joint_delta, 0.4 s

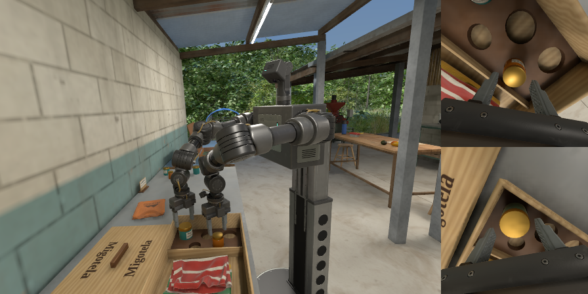R joints 87 -12 -119 53 -65 14 42, 579 19 104, 1 0 -100, -89 -46 0, 71. L joints 90 16 -118 106 -63 -7 100, 457 135 99, 0 0 -100, -98 -21 0, 57. Torso joints 820. Base. Camera 652 898 602, -28 -94 -19, -95 30 -5

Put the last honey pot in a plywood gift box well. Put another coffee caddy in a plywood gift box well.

R558544549600458493533507 L566498525537474556539510 T498
